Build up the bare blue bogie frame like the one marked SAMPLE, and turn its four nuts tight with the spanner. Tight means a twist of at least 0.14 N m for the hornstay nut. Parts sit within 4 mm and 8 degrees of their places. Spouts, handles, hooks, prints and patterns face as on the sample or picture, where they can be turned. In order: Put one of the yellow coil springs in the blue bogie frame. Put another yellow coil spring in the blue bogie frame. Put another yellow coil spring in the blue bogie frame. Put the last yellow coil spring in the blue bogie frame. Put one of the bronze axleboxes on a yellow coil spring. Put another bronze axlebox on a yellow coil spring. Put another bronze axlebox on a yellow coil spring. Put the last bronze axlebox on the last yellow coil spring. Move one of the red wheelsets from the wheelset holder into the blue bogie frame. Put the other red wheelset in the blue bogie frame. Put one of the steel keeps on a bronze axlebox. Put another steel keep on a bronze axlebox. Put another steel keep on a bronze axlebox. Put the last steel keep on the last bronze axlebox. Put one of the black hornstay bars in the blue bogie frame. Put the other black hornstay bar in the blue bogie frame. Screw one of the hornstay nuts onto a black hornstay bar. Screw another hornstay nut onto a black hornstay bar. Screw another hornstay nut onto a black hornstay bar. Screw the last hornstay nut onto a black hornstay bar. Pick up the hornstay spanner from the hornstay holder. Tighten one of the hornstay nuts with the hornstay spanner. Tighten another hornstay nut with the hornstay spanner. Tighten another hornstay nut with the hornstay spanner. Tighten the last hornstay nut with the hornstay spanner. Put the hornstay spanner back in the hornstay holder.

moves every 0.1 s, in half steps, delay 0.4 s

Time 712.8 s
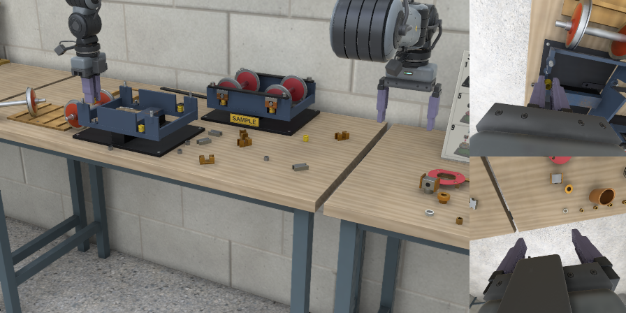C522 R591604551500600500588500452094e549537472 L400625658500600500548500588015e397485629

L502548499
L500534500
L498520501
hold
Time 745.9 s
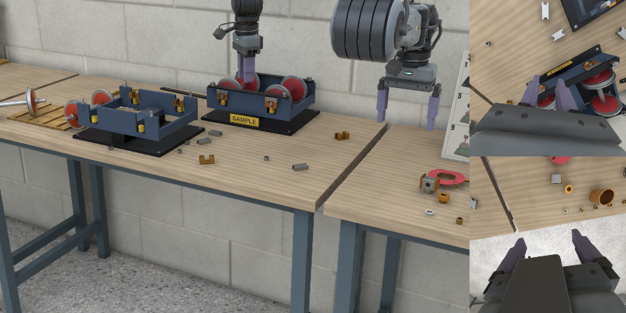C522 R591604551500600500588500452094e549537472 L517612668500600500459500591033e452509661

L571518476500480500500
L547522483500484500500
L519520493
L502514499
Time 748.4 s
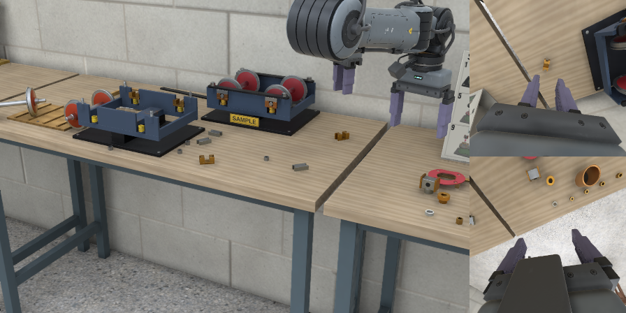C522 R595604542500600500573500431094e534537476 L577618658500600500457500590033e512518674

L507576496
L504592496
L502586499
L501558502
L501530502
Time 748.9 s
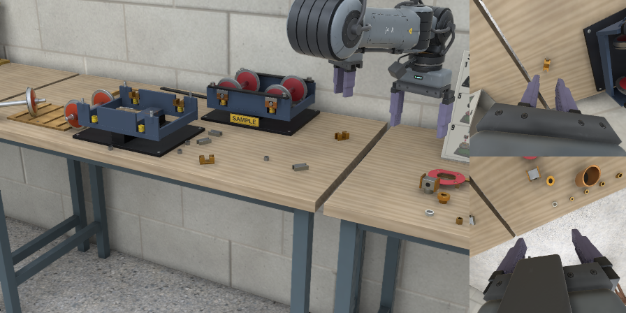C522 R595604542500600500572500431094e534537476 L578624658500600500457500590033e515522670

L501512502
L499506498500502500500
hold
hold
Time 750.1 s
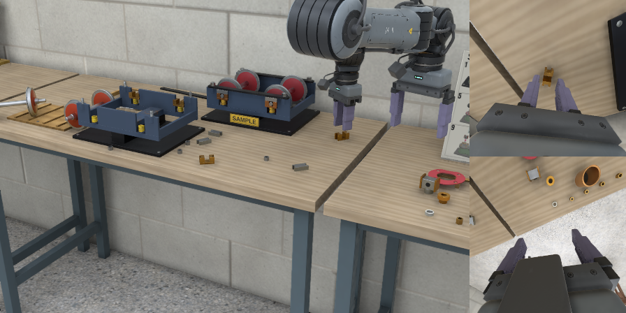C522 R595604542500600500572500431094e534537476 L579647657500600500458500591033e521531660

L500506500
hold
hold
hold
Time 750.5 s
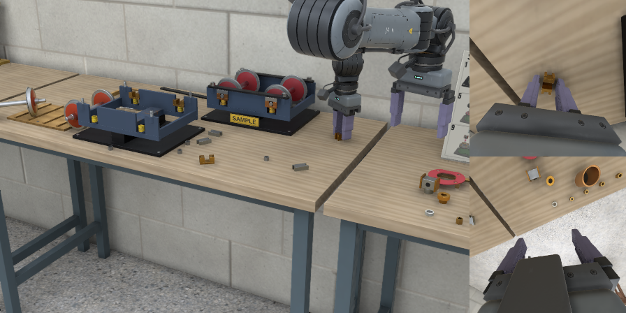C522 R595604542500600500572500431094e534537476 L579652657500600500458499591033e523533656

hold
hold
L500500500500500500496
hold
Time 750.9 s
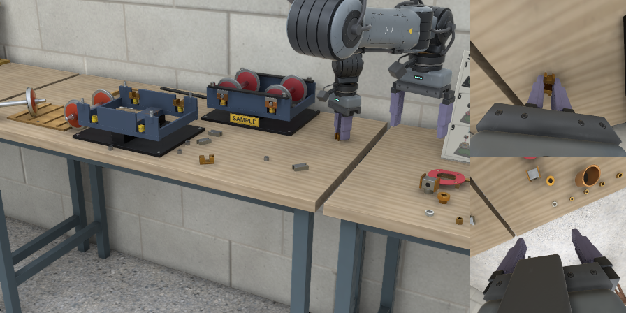C522 R595604542500600500572500431094e534537476 L579652657500600500458500591019e523533655

hold
L500484500e496488515
L500464500
L501436502
L500414500
L501402502
L501400502e477456545
L500412500e485458537
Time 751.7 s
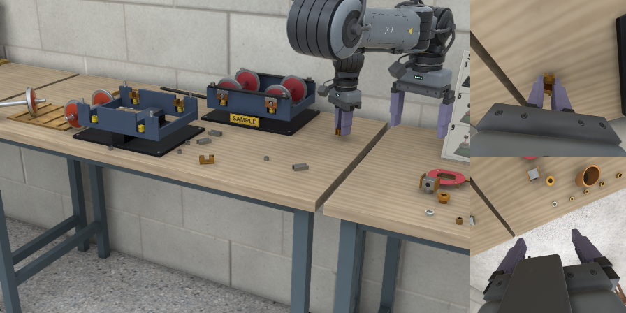C522 R595604542500600500572500431094e534537476 L579645657500600501458499591019e520529661

L500430500e490468525
L500454500
L500474500
L500488500
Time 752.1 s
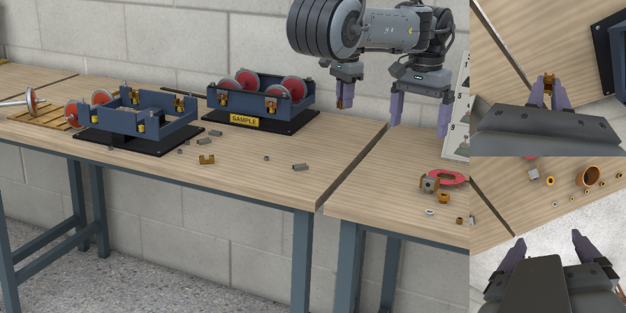C522 R595604542500600500572500431094e534537476 L579624657501600501458499591019e515520671

hold
hold
hold
hold
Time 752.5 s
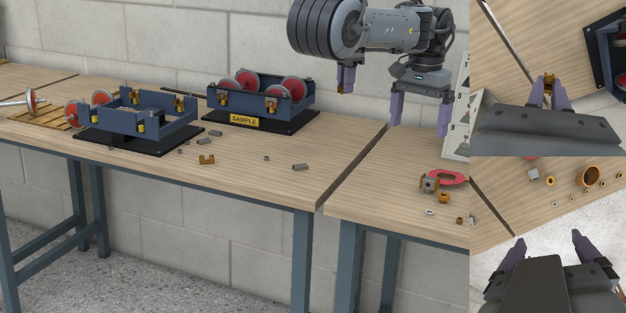C522 R595604542500600500572500431094e534537476 L579617657500600501458500591019e514518674

hold
L501500497
hold
L502500499
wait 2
L500500500
B497505503
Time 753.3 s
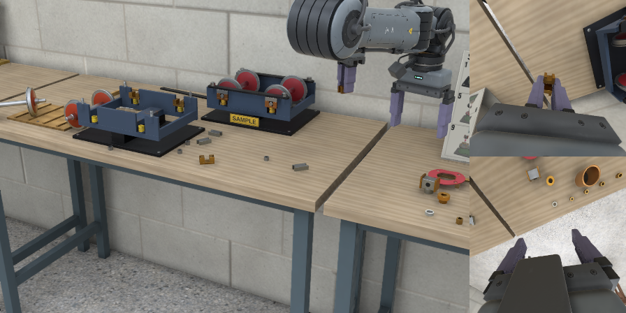C522 R595604542500600500572500431094e534537476 L579617657500600500458500591019e514518673

B492513507
B486523511
B481532516
B476539520
B472545523
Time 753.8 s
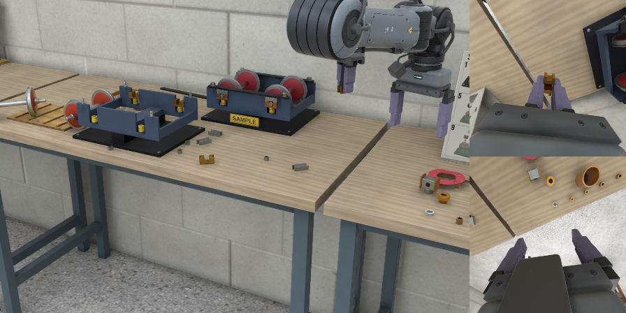C522 R593604543500600500573500432094e532537477 L576617658500600500457500590019e510518674

B469550526
B467553528
B466555529
B465556529
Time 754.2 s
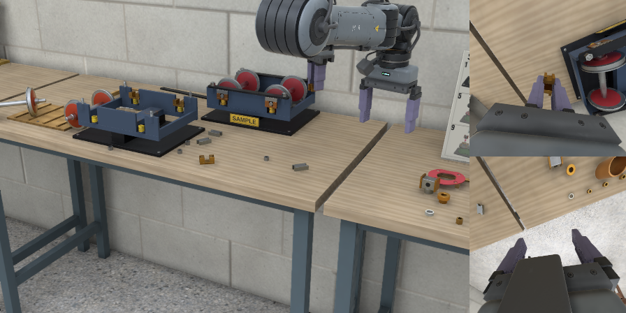C522 R575604551500600500577500436094e517537481 L551617665500600501452500588019e484518677

B466555528
B468552527
B470548525
B473543522
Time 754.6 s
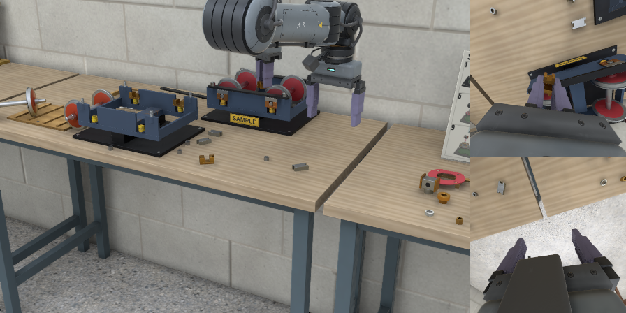C522 R547604561500600500582500443094e496537486 L513617672500600501444500583019e446518678

B478536518
B483527514
B489519510
B494510505
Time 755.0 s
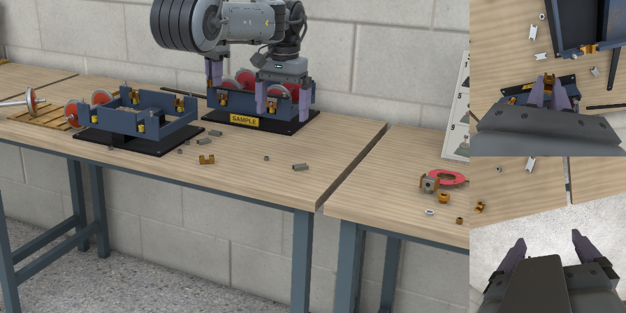C522 R521604567500600500586500450094e477537489 L478617676500600500438500579019e411518676

hold
hold
hold
hold
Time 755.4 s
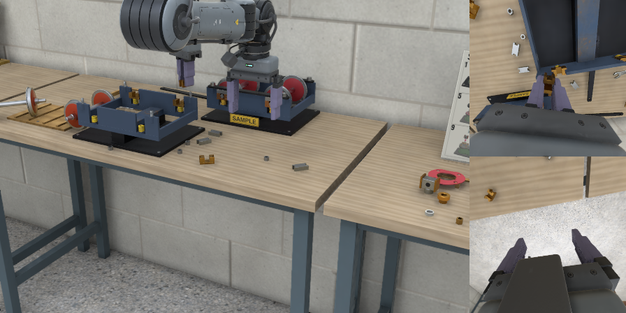C522 R510604569500600500588500453094e468537490 L464617676500600501436499577019e397518675

hold
hold
L494492492500510500500
L487484482500520500500
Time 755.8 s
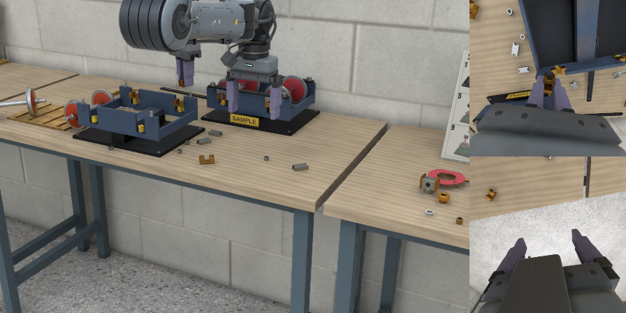C522 R510604569500600500588500452094e468537490 L465617676500600501436500577019e398518675

L477486471500528500500
L471494463500534500500
L469498455500536500500
L469500455498536501500
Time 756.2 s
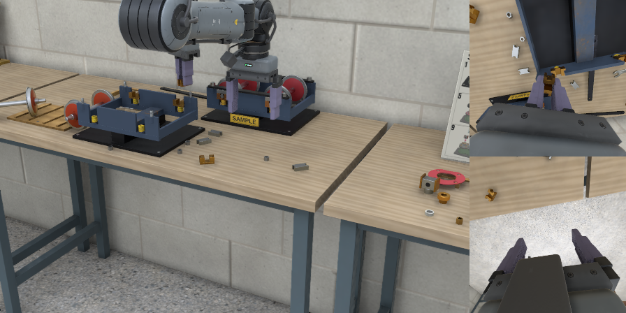C522 R510604569500600500588500452094e468537490 L463615674500600501442500581019e396517676

L468502458498536501500
L468502458500536500500
L470502457500536500500
L468502458500536500500e483494502
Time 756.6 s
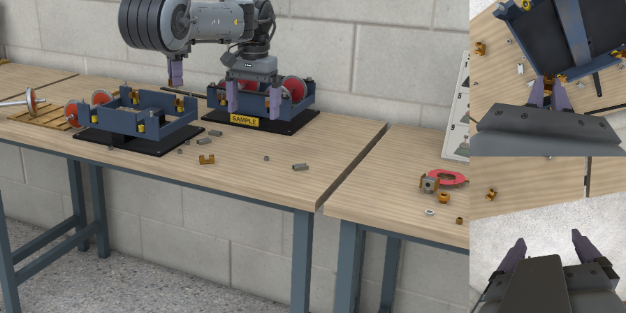C522 R510604569500600500588500452094e468537490 L457614666500600500465500594019e390516676

L469502460500536500500e484492503
L469502460500536500500
L470506457498536501500
L470508457498536501500
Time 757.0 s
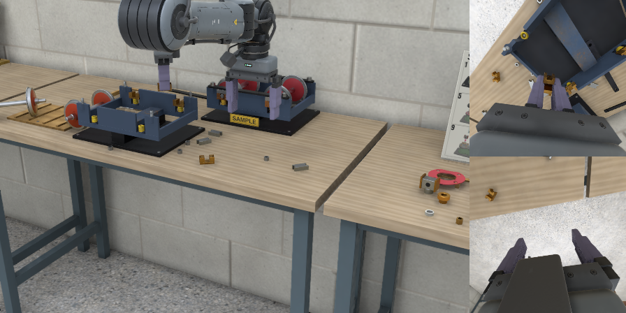C522 R510604569500600500588500452094e468537490 L449615656500600500492500600019e385516676

L468508458500534500500
L469510460500536500500
L472518462500536500500
L478524469500532500500
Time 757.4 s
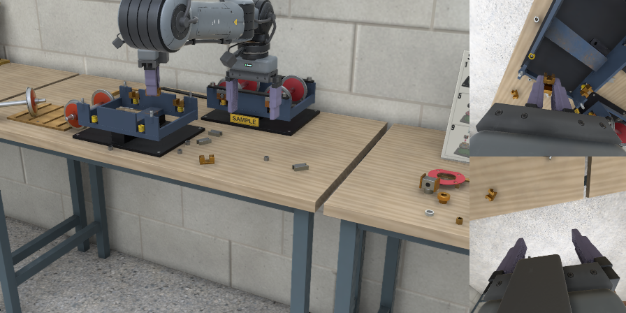C522 R510604569500600500588500452094e468537490 L443616647500600500520500598019e381516676

L486524480500520500500
L496520496500508500500
L501512502
L500506500
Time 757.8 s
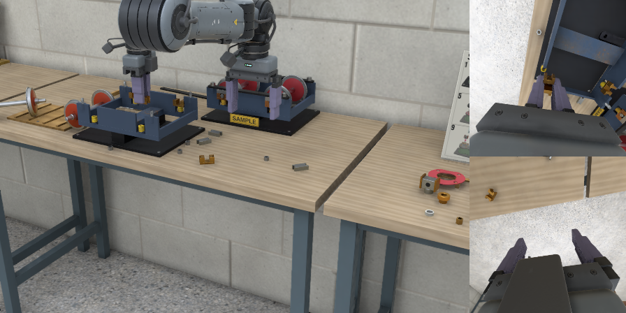C522 R510604569500600500588500452094e468537490 L436620639500600500545500589019e379518675

hold
hold
hold
hold
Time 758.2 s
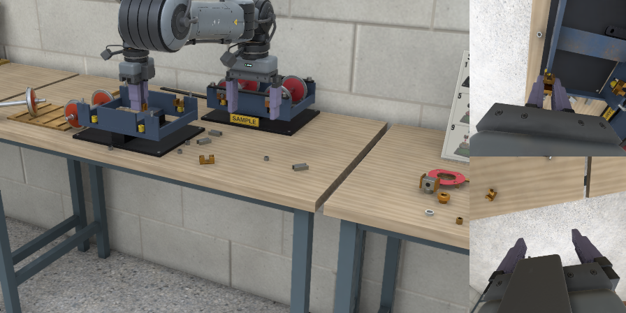C522 R510604569500600500588500452094e468537490 L436623638500600500548500588019e379520674

hold
L503498501
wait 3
L500504500499500498500
L499510498498500496500
L497520499e496502497
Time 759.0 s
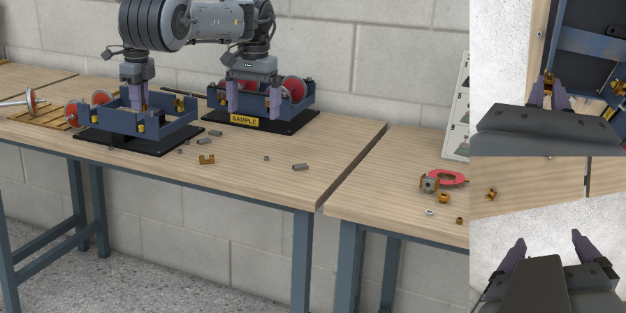C522 R510604569500600500588500452094e468537490 L436623638500600500548500588019e379520674

L498530501e504508496
L501534502e505512493
L500534500
L500526500
L498518501
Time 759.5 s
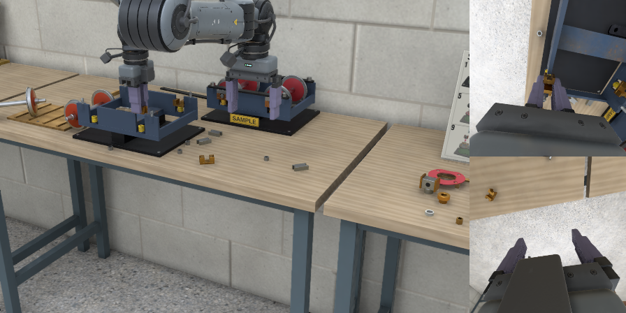C522 R510604569500600500588500452094e468537490 L436626638501600499548500588019e379520673

L498508501
hold
hold
L498500501500500500510
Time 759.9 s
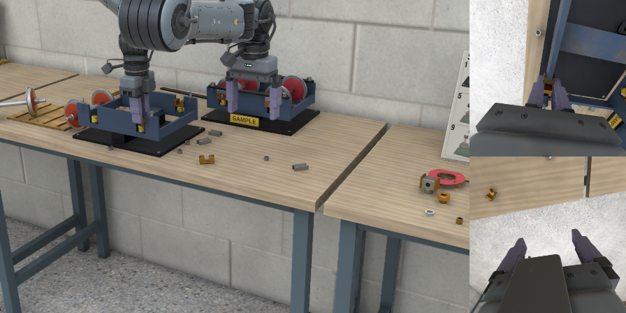C522 R510604569500600500588500452094e468537490 L436633638501600499548500588019e379523672

L498500501500500500505
hold
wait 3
L502498499
L502490499
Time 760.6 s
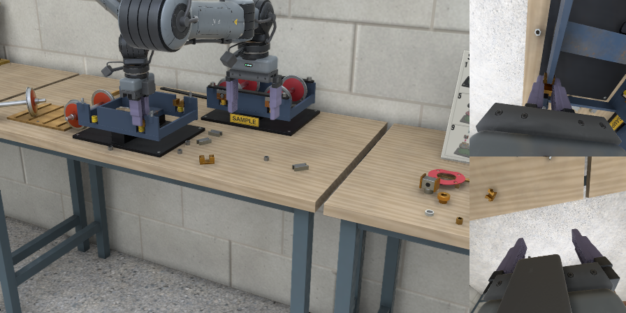C522 R510604569500600500588500452094e468537490 L436634638502600499548500588022e379523671

L503478501
L501456502
L504440498500498500509
L517440489500490500500
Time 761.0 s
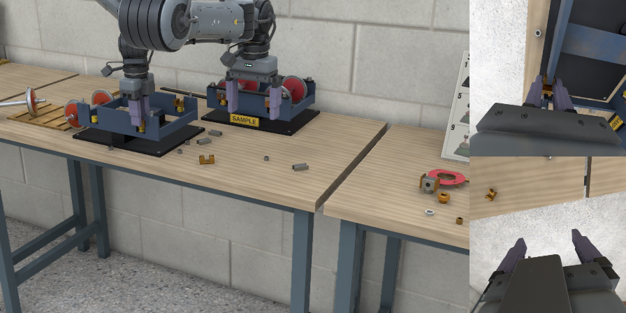C522 R510604569500600500588500452094e468537490 L436633638501600499548500588024e379523672

L538452481500482500500e540494509
L563476469499476503500
L585498460499472503500
L593512454501470502500
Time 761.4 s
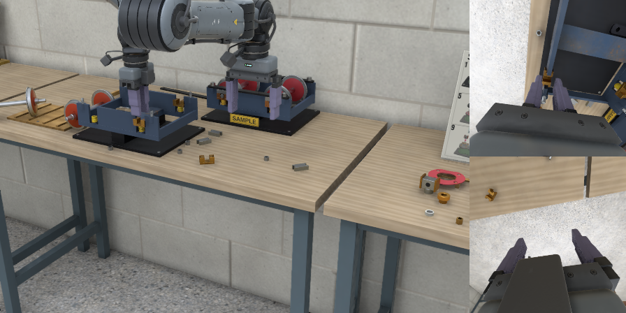C522 R510604569500600500588500452094e468537490 L437623638502600499547500588024e379519674

L591518455500470500500
L590524456500470500500
L588530457501470502500
L584542458500470500500e580528445
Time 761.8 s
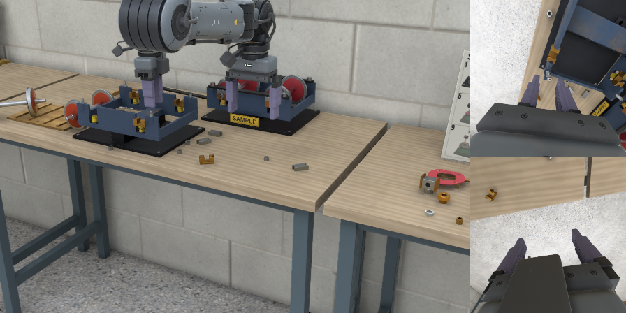C522 R510604569500600500588500452094e469537490 L452619631501600500529500596033e397525671

L574554464500470500500
L552564474500474500500
L530566485500478500500
L512548496500486500500
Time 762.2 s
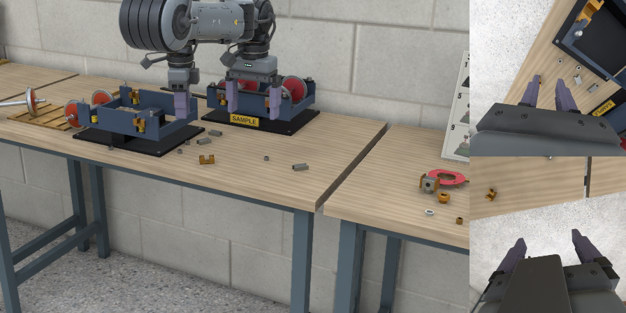C522 R510604569500600500588500452094e469537490 L471625620500600500506500600033e415532659

L503528501
L500512500
L500506500
hold
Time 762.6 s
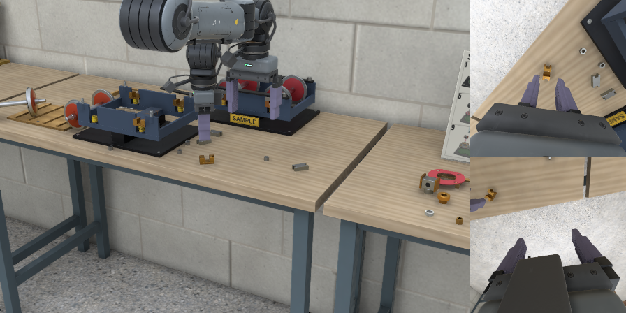C522 R510604569500600500588500452094e469537490 L481639615499600500487500599033e422538649

hold
hold
L500516500
L503532501
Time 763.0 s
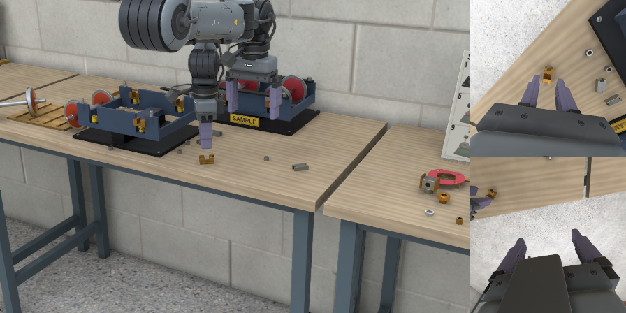C522 R510604569500600500588500452094e468537490 L481641615500600500487500599033e422538648

L502542499
L500542500502500499500
L500532500
L500520500500500500482
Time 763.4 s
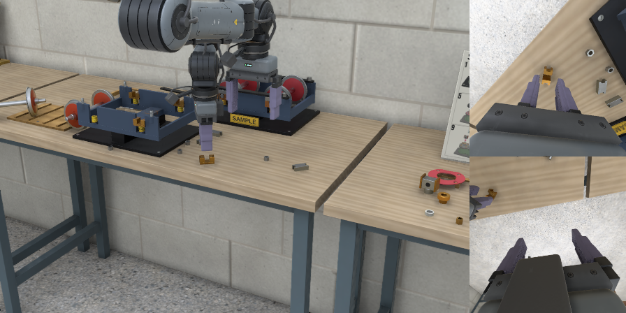C522 R510604569500600500588500452094e468537490 L482645616500600500487500599033e423539646

L500510500
L500504500
hold
hold
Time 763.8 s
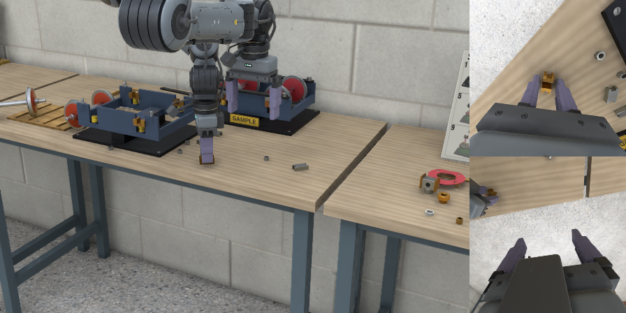C522 R510604569500600500588500452094e468537490 L482652616500600500487500599033e424541643

L500500500
hold
hold
hold
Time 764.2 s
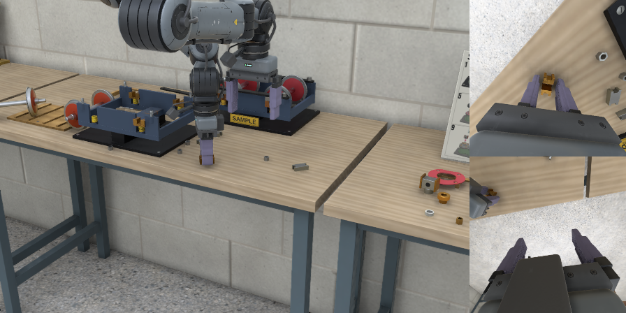C522 R510604569500600500588500452094e468537490 L482652615500600500487500599032e424541642

L500488500500500500495
L500470500e496488520
L496442504500506500500e490478538
L488418508500514500500e482472549
L476406514500516500500e472470556
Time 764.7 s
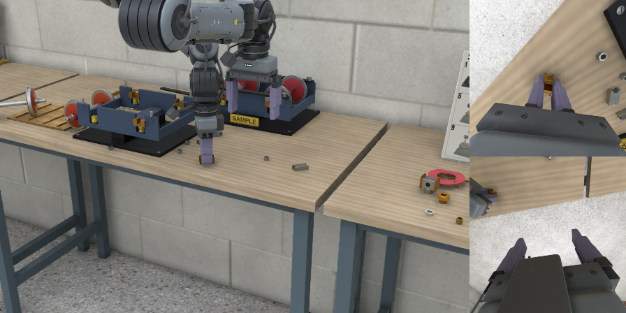C522 R510604569500600500588500452094e468537490 L482652615500600500487500599019e424541643

L461408519500516500500e464468558
L443418528500518500500
L431430536499518503500
L418448542499518503500
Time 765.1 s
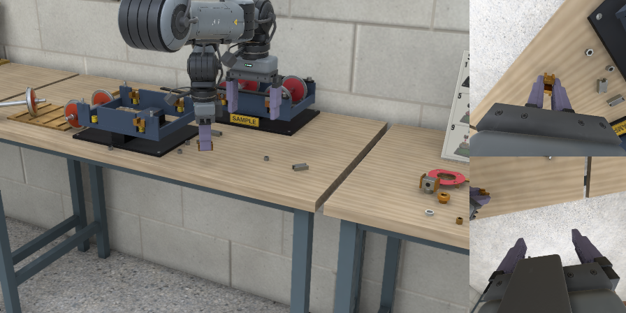C522 R510604569500600500588500452094e468537490 L480638617501600500493500600019e420536653

L410460544500518500500
L407472546500516500500
L408482548500516500500e406462535
L406492549500518500500
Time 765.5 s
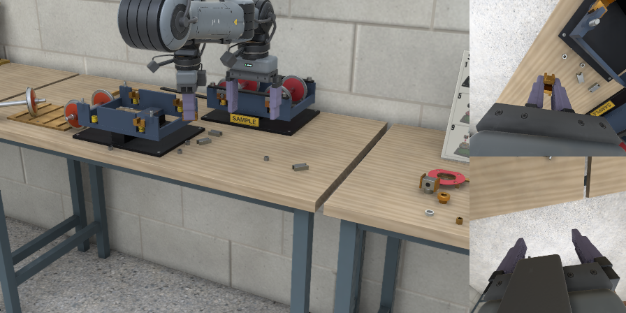C522 R510604569500600500588500452094e468537490 L467621623500600500507500600019e407529666

L403496548500518500500
L402498546498518501500
L405500547500518500500
L406504549500516500500e400456491
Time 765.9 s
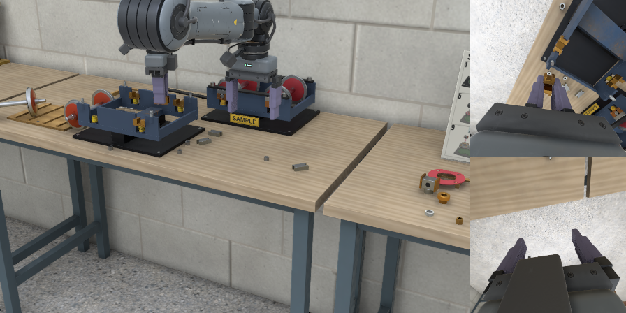C522 R510604569500600500588500452094e468537490 L447615634501600500520500598019e385521674

L406506549500516500500e406452486
L406508549500518500500
L409512545500518500500
L421520539500516500500
